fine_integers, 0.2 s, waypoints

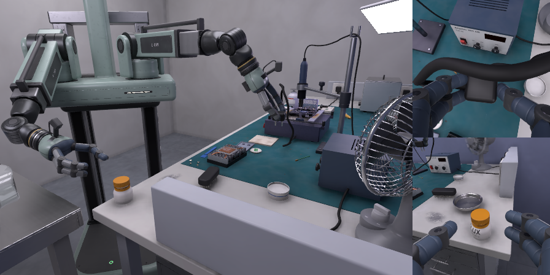R 542 42 903, 44 85 -30, 89 -46 0, 61, tips 0 -40 145, 12 38 146, -12 38 146. L 512 570 992, 21 51 -83, 85 -52 -11, 33, tips 0 26 145, 12 -25 146, -12 -25 146. Camera 1202 224 1174, -93 17 -32, 19 98 -2
54214,4207,90282,-18229,-11105,-13405,6058,0,-3970,14529,1152,3819,14604,-1151,3778,14634,51160,56989,99227,-23772,-12799,-6306,3345,0,2556,14480,1152,-2508,14646,-1152,-2490,14621

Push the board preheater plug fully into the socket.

54212,4184,90283,-18229,-11104,-13405,6089,0,-3973,14522,1151,3855,14607,-1151,3808,14560,51484,56821,99733,-24154,-11510,-5908,1884,0,-933,12751,1152,427,13476,-1152,294,13449
